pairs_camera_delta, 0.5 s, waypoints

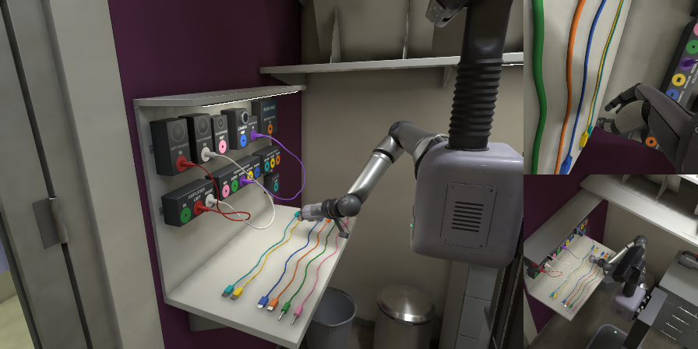R 158 162 1124, -9 34 94, -100 -6 -7, 8, tips 13 25 104, 13 54 105, 6 37 62, -8 34 55. Base. Camera 534, -4 -95 -30

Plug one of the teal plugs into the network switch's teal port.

position x=-37 y=-44 z=+93 rotation rx=-1.4 ry=+23.7 rz=+0.3 grip=+1 thumb thumb_x=+0 thumb_y=+0 thumb_z=+0 index index_x=+0 index_y=+0 index_z=+0 middle middle_x=+0 middle_y=+0 middle_z=+0 ring ring_x=+0 ring_y=+0 ring_z=+0 | base forward=+0 left=+0 turn_left=+0.0
